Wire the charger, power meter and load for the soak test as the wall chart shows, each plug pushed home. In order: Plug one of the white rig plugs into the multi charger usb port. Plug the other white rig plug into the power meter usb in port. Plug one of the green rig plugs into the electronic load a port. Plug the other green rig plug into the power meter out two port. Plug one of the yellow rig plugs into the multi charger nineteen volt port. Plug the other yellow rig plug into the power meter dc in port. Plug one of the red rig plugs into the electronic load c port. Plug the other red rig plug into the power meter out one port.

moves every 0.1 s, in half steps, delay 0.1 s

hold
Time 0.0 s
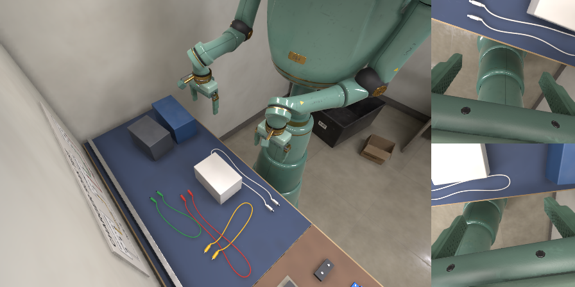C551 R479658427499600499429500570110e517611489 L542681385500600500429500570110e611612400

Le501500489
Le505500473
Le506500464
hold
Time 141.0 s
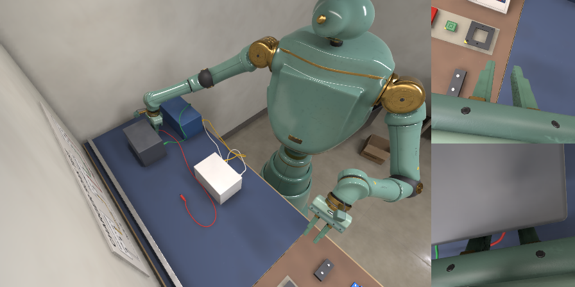C551 R402736463484598488439499580031e479667488 L566696310454577455429500571024e654685351

R504486502
R505462503
R517440498499504502500
R542428486499510502500
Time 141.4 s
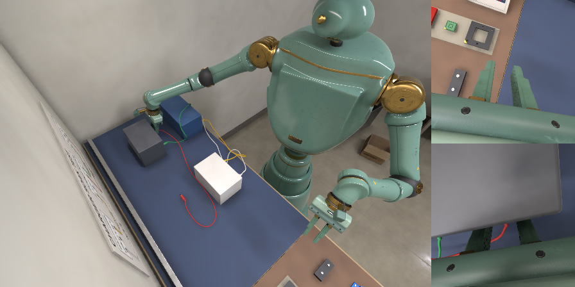C551 R402733463484598488439499580031e480666491 L566696310454577455429500571024e654685351

R561426463497518501500e526492557
R569428433497528501500e517496532
R561436405497534501500
R546444386499536502500
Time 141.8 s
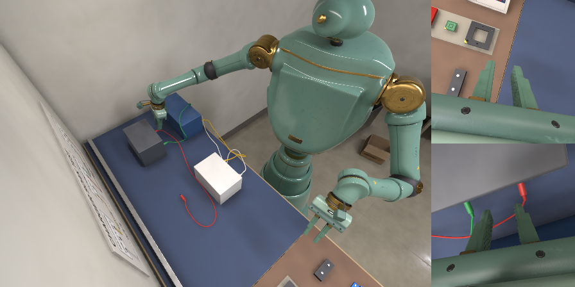C551 R413718456480597489450499587031e485665502 L566696310454577455429500571024e654684352

R541458370499536502500
R548474358499534502500e472520410
R558494352497534501500e485538389
R562512352498536504500e501546377
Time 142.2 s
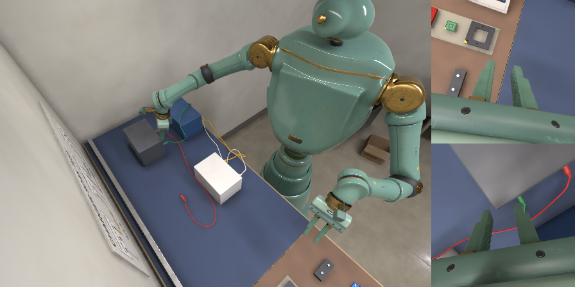C551 R423709430476597495475499597031e479665491 L566696310455577455429500571024e654684352

R557526370498536504500e512542381
R545532392498534504500
R535534410498534504500
R532534420500536504500
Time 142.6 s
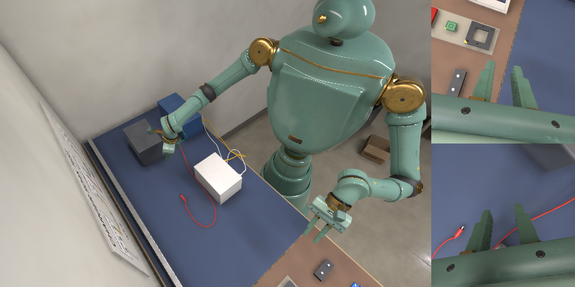C551 R435713402474596501500499600031e481674466 L566696310454577455429500571024e654684352

R536536417500536504500
R539542412500534504500
R542550411501534503500
R541556416501532503500
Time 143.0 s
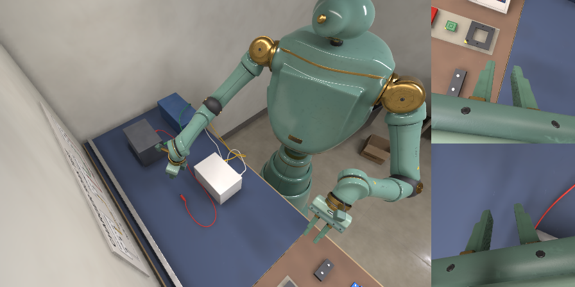C551 R442721383472596508526499597031e487676445 L566696310455577455429500571024e654684352

R536560433498526504500
R521560461499514502500
R509548487499506502500
R503524499
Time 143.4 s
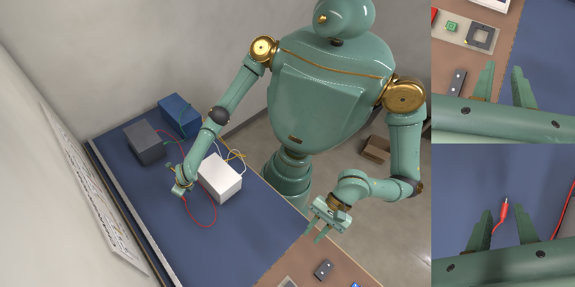C551 R449733369473595514543499590031e494672427 L566696310454577455429500571024e654684352

hold
R499502502498500499500
R499502502
hold
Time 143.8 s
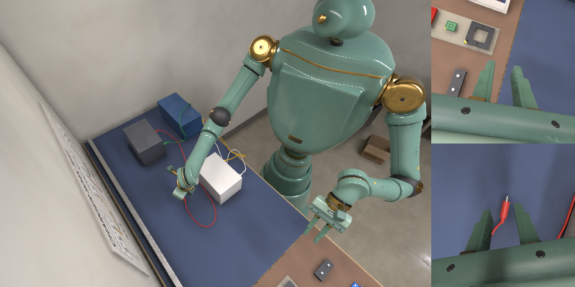C551 R449736368472595514544500590031e494672426 L566696310454577455429500571024e655684352

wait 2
R499500502
hold
R499498502
hold
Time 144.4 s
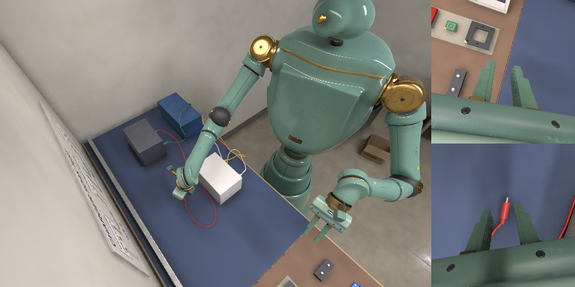C551 R449736368472595514544500590031e494672426 L566696310454577455429500571024e655684352

hold
R502518501
R504538500
R504542500
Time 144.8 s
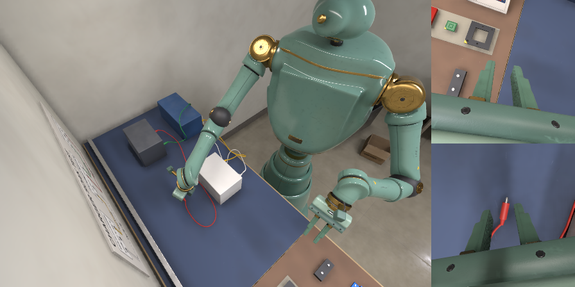C551 R449737369473595514544500590031e494672426 L566696310454577455429500571024e655684352

R503536499
R500520500
hold
hold
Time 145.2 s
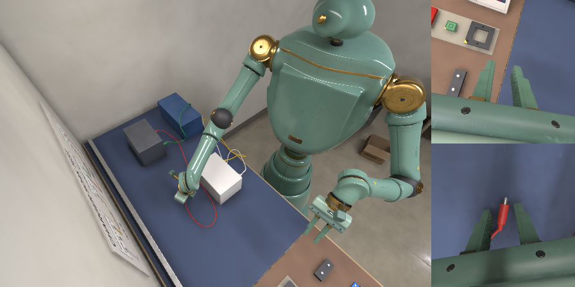C551 R449745368472595514544500590031e496671423 L566696310454577455429500571024e655684352

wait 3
R501500498
hold
hold
R502498501
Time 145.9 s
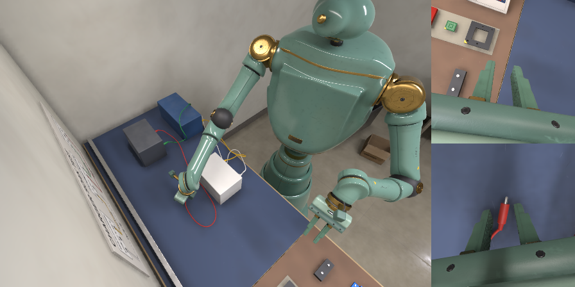C551 R449745368472595514544500590031e496671422 L566696310454577455429500571024e655684352

hold
R499500502500500500469
hold
hold
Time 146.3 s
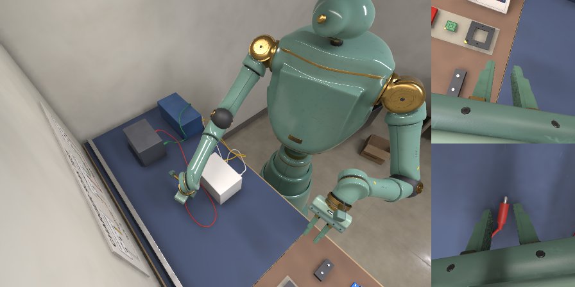C551 R450745368472595514544500590031e496671423 L566696310454577455429500571024e655684352

hold
R502498501
hold
hold
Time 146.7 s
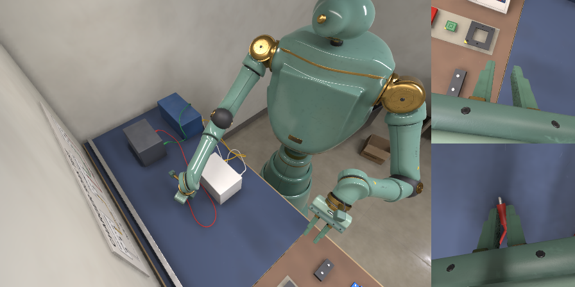C551 R450745368472595514544500590010e496671423 L566696310454577455429500571024e655684352

hold
R499474502
R498446508500498500500
R491430534500492500500e474526565
R483426566500486500500e468532592
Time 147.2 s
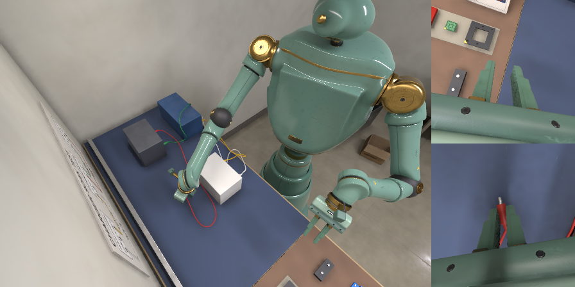C551 R449741368472595513544500590010e495673426 L566696310454577455429499571024e655684352

R476424590501482498500e468530605
R475428600503480499500e470518605
R475430605503478499500
R476432607503478499500
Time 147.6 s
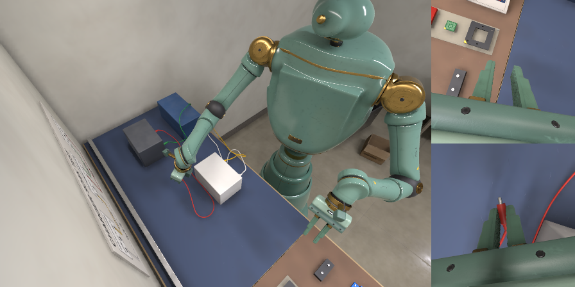C551 R445724385470595509532501595010e489679447 L566696310454577455429499571024e654685351

R477440613503478499500
R483452616503478499500
R486460622501478498500
R489468624501480498500
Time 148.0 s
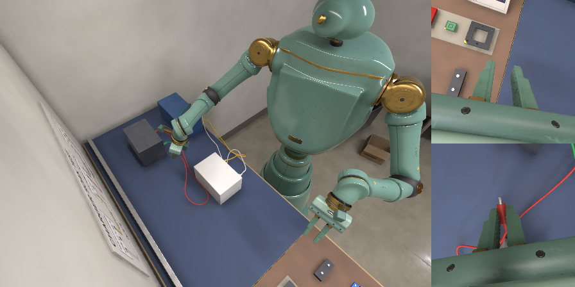C551 R441713405469595505518500598010e484677471 L566696310454577455429499571024e654685351

R492474623501480498500e510456628
R494476624503478499500e526458624
R495476622502478501500e544468611
R496476625500478500500e562486595
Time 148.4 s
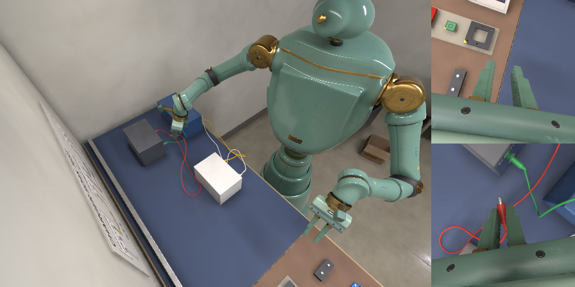C551 R439706434469595500500500600010e486669499 L566696310454577455429499571024e655684352

R498480624501478498500e574502577
R501484628503478499500e584512564
R508490627502478501500
R518496626502478501500
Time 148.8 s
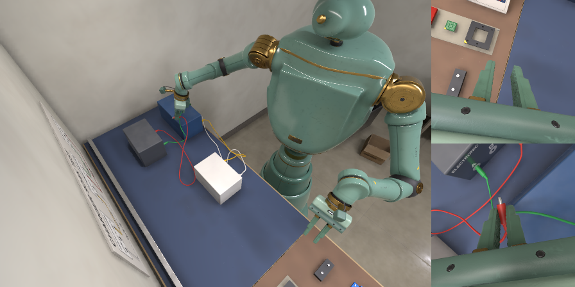C551 R439702457469595495485501599010e502669516 L566696310454577455429499571024e655685352

R528504624502478501500
R536512622502478501500e599518522
R542518623502478501500e597516514
R546520621502478501500e589510508
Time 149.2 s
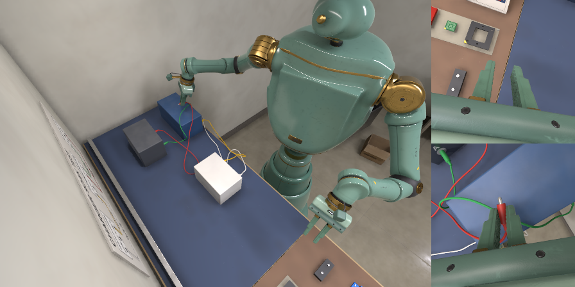C551 R444703486470595489467501595010e522672523 L566696310454577455429499571024e654685351

R545528618502478501500e577508501
R543540610503478499500e563512493
R535566590503478499500e545524479
R524588565500478500500e525534466
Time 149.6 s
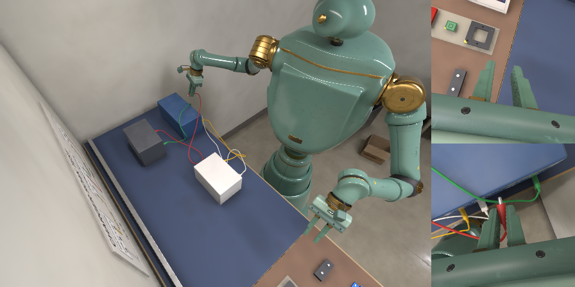C551 R452708507471595485454500589010e539675524 L566696310454577455429499571024e655684352

R497596523500478500500e494538460
R473592487502480501500e469536460
R466576475502488501500e465530463
R475558479e475524470
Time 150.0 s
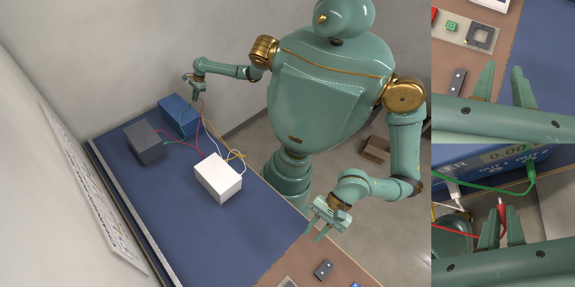C551 R455726517475595480440501580010e539682516 L566696310454577455429499571024e655684352

R488532489
R496510495502500501500
hold
hold
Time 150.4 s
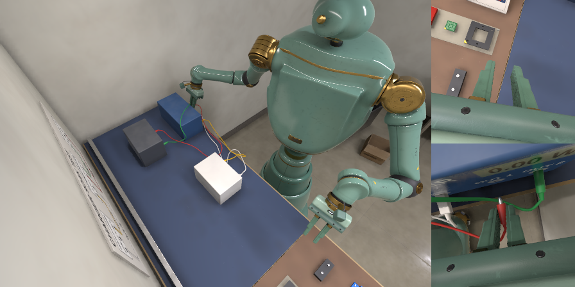C551 R450736514475595480437500578010e535685512 L566696310454577455429500571024e654685351

hold
hold
hold
hold
R519498515
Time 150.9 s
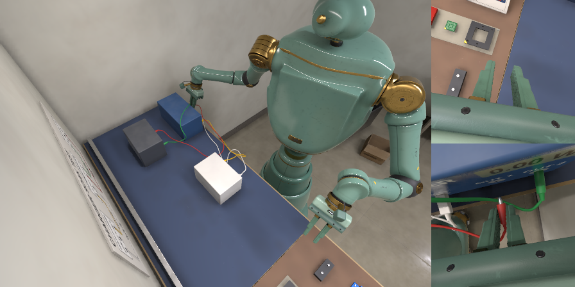C551 R450736514475595480437499578010e535685512 L566696310454577455429500571024e654685351

R537498529
R544502536
R541508534
R525506521
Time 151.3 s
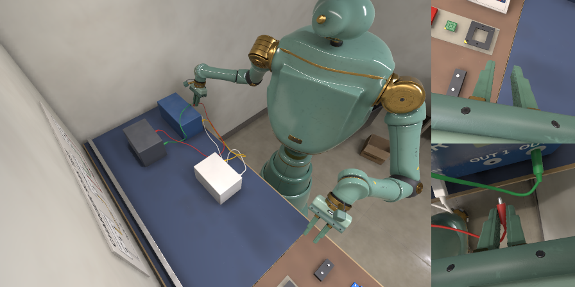C551 R456736518475595480437499578010e541684514 L566696310454577455429500571024e654685351

hold
hold
hold
R496480498e496498503
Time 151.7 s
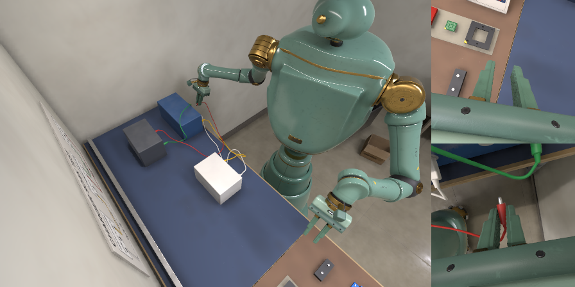C551 R459737521475595480437499578010e543684514 L566696310454577455429500571024e654685351

R491460495e495492509
R481458485
R471470478497500501500
R462482470
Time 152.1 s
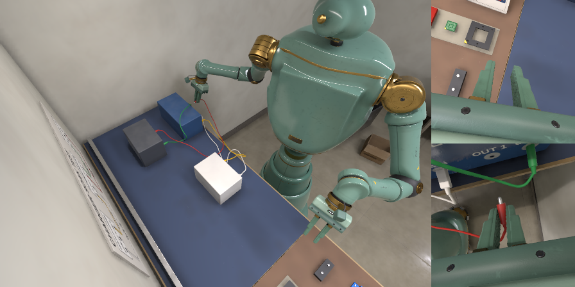C551 R457731520475595481437499578010e542682516 L566696310454577455429500571024e654684352

R459492466
R463504471
R471514478
R484522487
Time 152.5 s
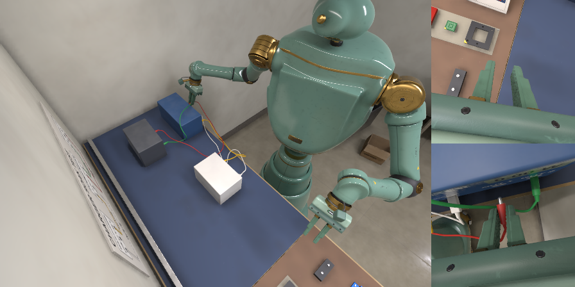C551 R448729513475594479437500578010e535682516 L566696310454577455429500571024e654685352

R496530495
R500532500e499516481
R500530500
R500520500
